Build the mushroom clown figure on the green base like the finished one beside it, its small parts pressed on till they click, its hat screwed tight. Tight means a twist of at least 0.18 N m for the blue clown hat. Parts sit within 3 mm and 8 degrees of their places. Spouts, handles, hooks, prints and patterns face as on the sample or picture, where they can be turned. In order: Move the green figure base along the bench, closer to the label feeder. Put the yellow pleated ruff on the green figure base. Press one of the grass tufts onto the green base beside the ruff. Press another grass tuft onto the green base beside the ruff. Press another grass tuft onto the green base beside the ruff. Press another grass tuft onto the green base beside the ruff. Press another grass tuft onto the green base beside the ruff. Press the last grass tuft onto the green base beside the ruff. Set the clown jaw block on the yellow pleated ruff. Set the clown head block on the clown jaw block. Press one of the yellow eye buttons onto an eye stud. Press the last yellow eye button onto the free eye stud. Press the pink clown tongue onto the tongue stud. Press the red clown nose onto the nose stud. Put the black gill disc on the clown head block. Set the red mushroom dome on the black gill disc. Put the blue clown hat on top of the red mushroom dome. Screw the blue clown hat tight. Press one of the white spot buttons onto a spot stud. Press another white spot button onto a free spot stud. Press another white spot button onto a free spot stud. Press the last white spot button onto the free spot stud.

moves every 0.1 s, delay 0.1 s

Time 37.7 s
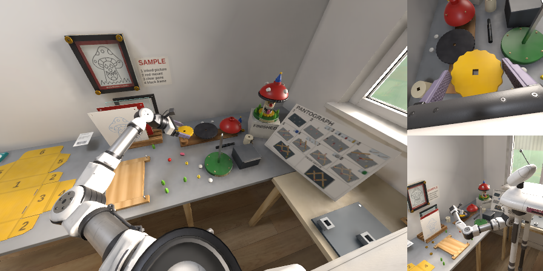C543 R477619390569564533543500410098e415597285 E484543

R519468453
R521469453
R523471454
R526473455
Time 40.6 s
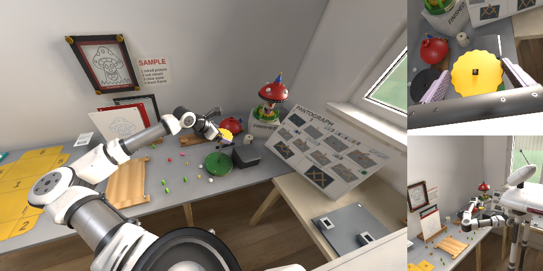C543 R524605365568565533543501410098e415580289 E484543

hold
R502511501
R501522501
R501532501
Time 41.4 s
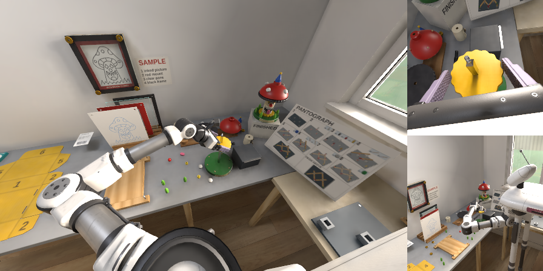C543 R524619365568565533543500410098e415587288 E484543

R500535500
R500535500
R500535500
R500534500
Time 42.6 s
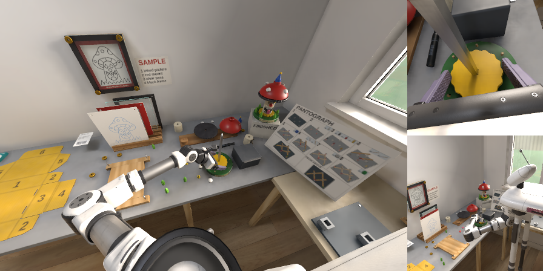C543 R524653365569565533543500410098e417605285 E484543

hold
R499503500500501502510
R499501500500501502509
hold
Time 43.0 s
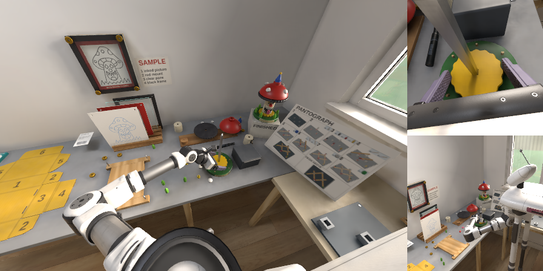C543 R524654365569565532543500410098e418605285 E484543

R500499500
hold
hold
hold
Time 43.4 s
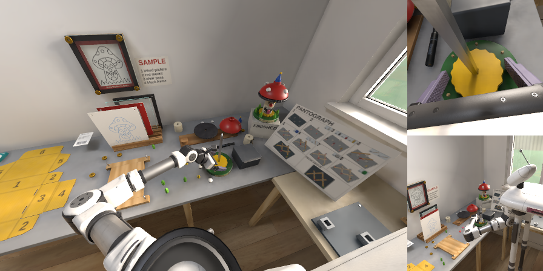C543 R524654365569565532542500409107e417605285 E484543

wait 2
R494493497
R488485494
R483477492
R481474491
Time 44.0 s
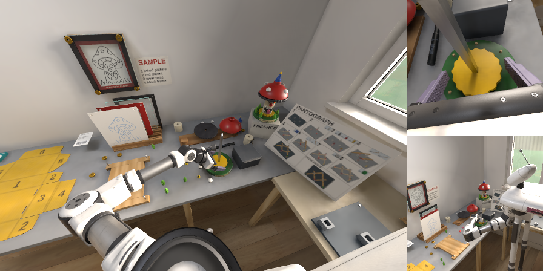C543 R522652364568566532542500409107e416603283 E484543

R479473490
R478473489500501500500
R471476485500505500500
R464480481499508501500
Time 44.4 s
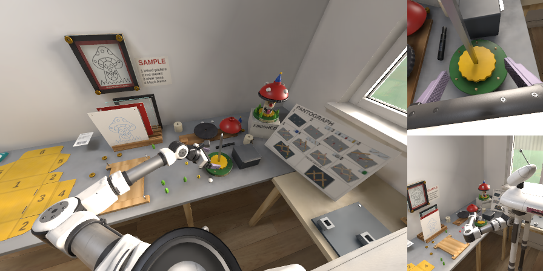C543 R513641360568566532542501409107e411597275 E484543

R457487478499510501500
R454492476499511502500
R453499475499512502500
R453504475499512502500
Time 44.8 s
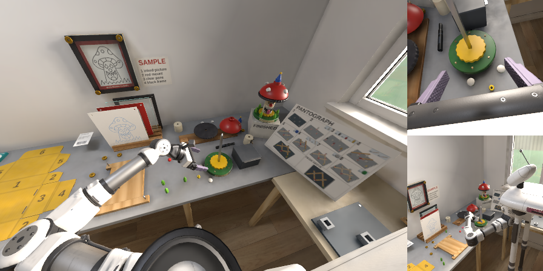C543 R497635352570567523530501405107e407596262 E484543

R456510476499512502500
R462514478499512502500
R475517484499511502500
R487517491499508502500
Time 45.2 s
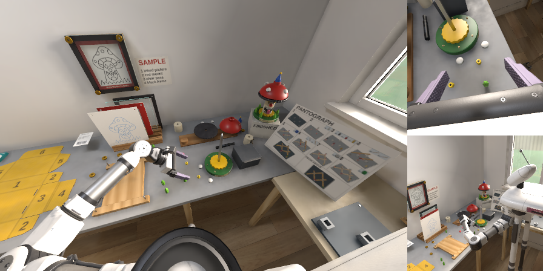C543 R480638342571569511515501401107e406598251 E484543

R495512496
R499506498499502501500
hold
R500500501
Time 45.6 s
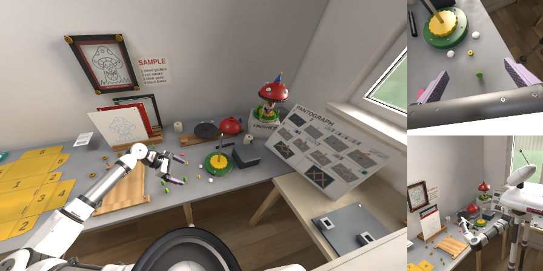C543 R476642340571570505507500400107e407599251 E484543

hold
R501505500500500500460
R503514499500500500460
R504523499500500500460
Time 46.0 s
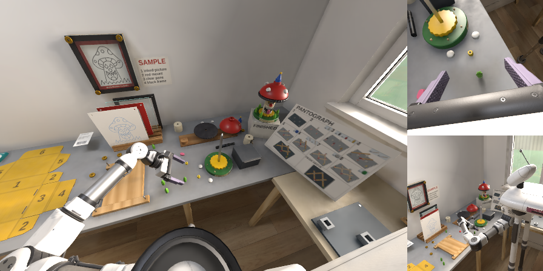C543 R476643340570571505507500400107e407599251 E484543

R504529499
R504528499500500500460
R503523499500500500460
R501514500500500500463
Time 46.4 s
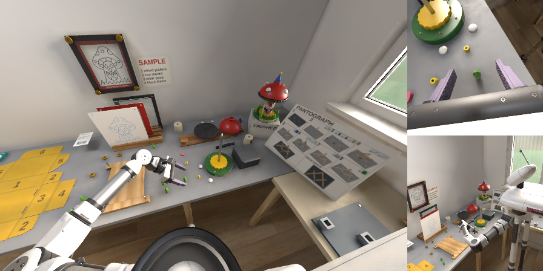C543 R478653339571571504507500400069e408604251 E484543

R500507500
hold
hold
hold
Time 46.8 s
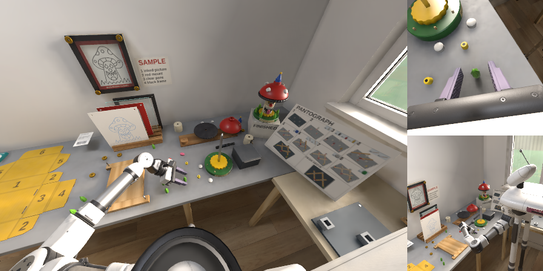C543 R478657340571570504507500400049e409606251 E484543

hold
hold
R500500500500500500468
hold
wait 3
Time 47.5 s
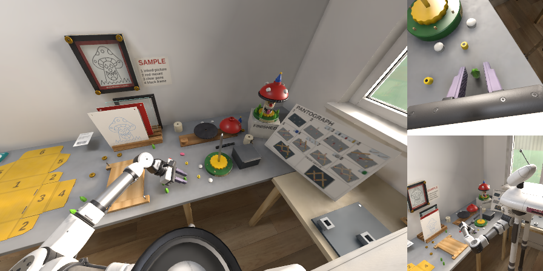C543 R478657340571571504507500400032e408606252 E484543

hold
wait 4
R500490500500499500500
R502480502
R510473510500496500500
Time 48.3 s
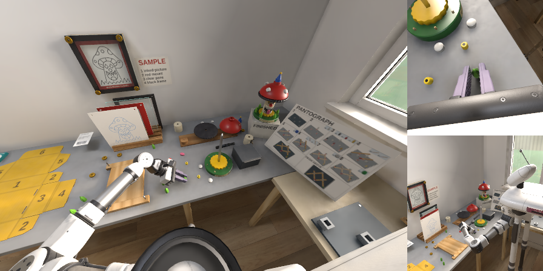C543 R478657340571571504507500400016e408606251 E484543

R521473519500494500500
R530478527500492500500
R535485532501492500500
R536493531501492500500
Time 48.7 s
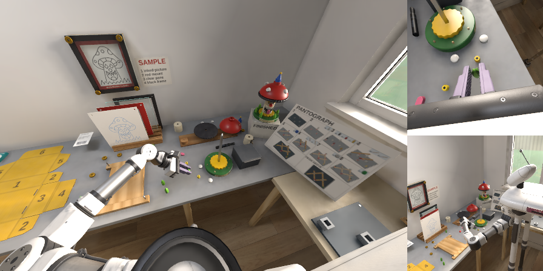C543 R485646346570571510514500401016e408601258 E484543

R534499528501493500500
R526505521500493500500
R517508514500495500500
R508506506500497500500
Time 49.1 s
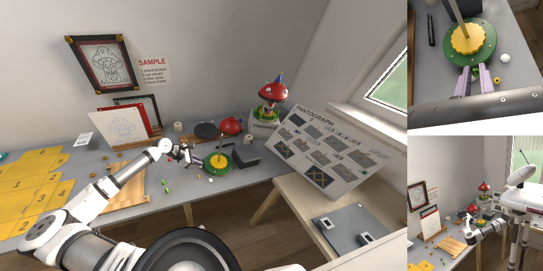C543 R499645357569571516524500403016e410599271 E484543

R503503502
hold
hold
hold
R508501502
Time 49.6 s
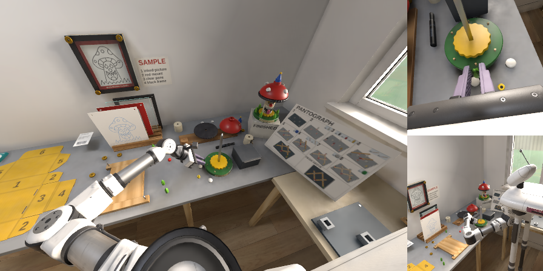C543 R501646358568571518526500403016e411600272 E484543

R515503505
R519505506499500501500
R515505505
R509505503
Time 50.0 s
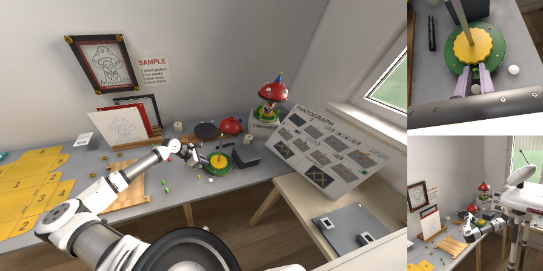C543 R506648360568571518526499403016e412600276 E484543

R503506501
R500507500
R500507500
R500507500
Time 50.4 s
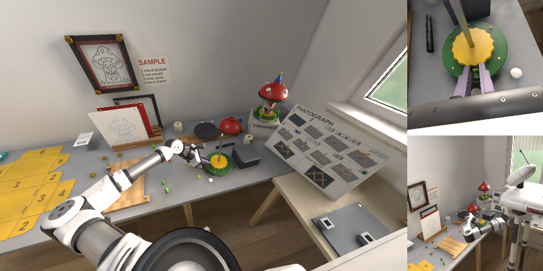C543 R508650360568571518526499403016e413600278 E484543

R500507500
R500508500e502508498
R500510500
R500511500
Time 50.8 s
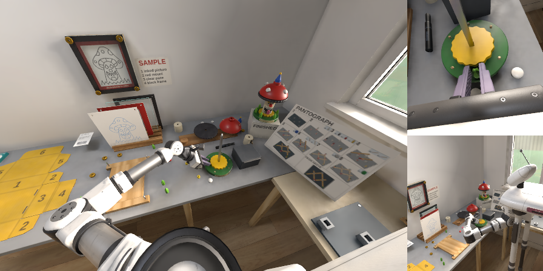C542 R508652361568571518526500404016e413603278 E484543

hold
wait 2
R500506500
R500503500
R500501500
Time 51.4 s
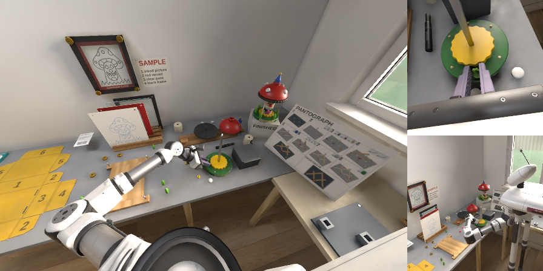C542 R508652361569570518526500404016e414604278 E484543

R500498500
hold
hold
R500498500500500500510
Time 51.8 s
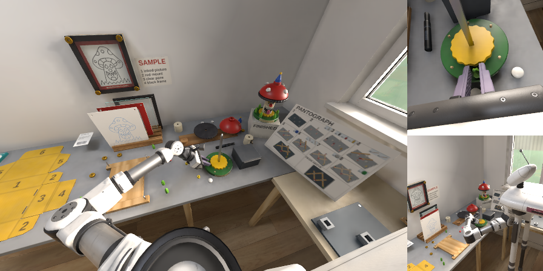C543 R508652360568572518526499403016e414603278 E484543

R500498500500500499509
hold
hold
hold
hold
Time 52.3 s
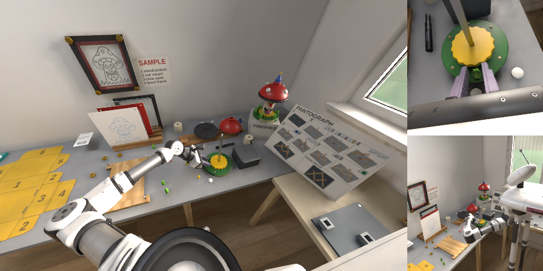C543 R508651361568571518526499403025e414603278 E484543

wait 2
R495491499500500500507
R490482498
R486473496
R483470495
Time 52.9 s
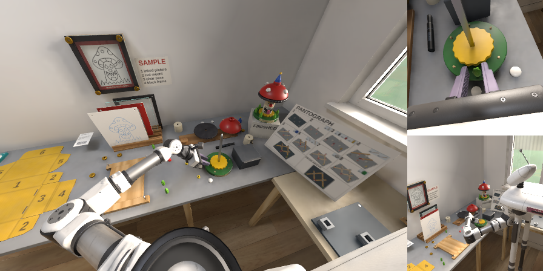C543 R506648360568571518526499403025e413601277 E484543

R478469492500497500500
R472470487500493500500
R466476479500491500500
R461482473500490500500
